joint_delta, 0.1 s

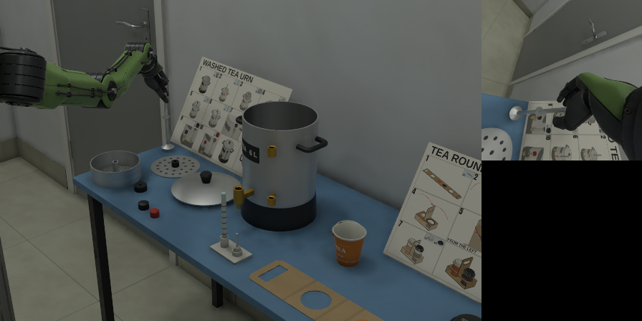R joints 60 8 37 -53 -35, 784 -290 189, 16 -44 -89, 94 35 0, 32, tips 15 23 124, 24 70 125, 6 70 125, -10 40 66. Torso joints 698. Base. Camera -1312 -847 1026, 89 13 -44, 14 -99 -1

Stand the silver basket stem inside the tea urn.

R500500500500500490t500505500i500495500m500495500r500500500 B500500500
